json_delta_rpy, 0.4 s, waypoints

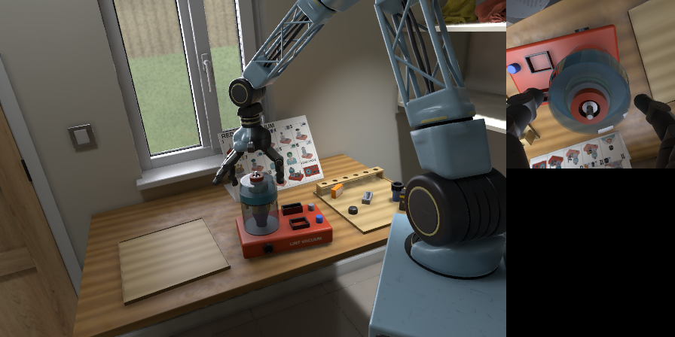R 586 -217 237, 1 0 -100, 93 36 1, 120, tips 0 -74 176, 30 122 159, 0 69 178, -30 122 159. Base. Camera 119 649 699, 44 -80 -40, -89 -44 -10

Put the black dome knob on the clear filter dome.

{"arm": {"position": {"x": -5.4, "y": -4.8, "z": 32.2}, "grip": 0.77, "thumb": {"thumb_x": 0.0, "thumb_y": 3.0, "thumb_z": 0.0}, "index": {"index_x": 0.0, "index_y": 2.7, "index_z": -2.1}, "middle": {"middle_x": 0.0, "middle_y": 0.4, "middle_z": -0.1}, "ring": {"ring_x": 0.0, "ring_y": 3.0, "ring_z": -2.0}}, "base": {"forward": 0.3, "left": 0.0, "turn_left": 0.1}}
